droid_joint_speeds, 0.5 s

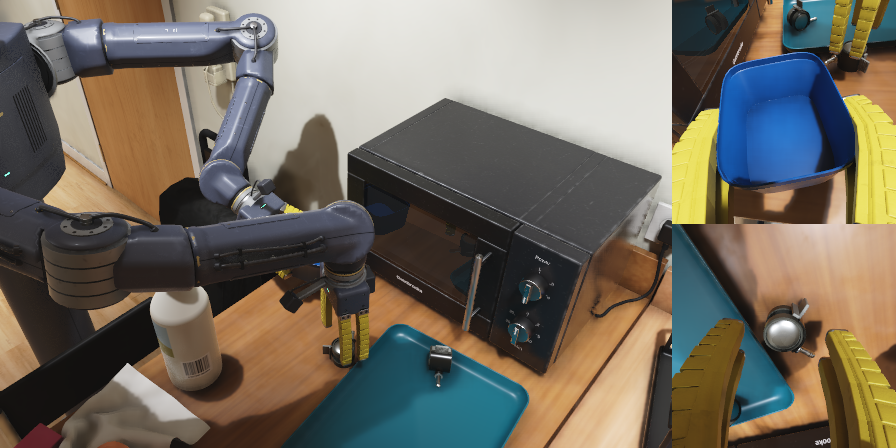R joints 90 21 -102 58 -112 96 -22, 756 -189 972, 0 0 -100, -50 87 0, 68. L joints 92 22 -123 115 21 -75 -46, 655 -10 995, 83 -38 -40, -42 -91 0, 90. Camera 861 -839 1738, -14 78 -62, 99 17 -1

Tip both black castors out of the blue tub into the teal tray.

[-0.07, -0.02, 0.00, -0.04, -0.01, -0.07, 0.01, 0.38, 0.00, 0.00, 0.00, 0.00, 0.00, 0.00, 0.00, 0.22]
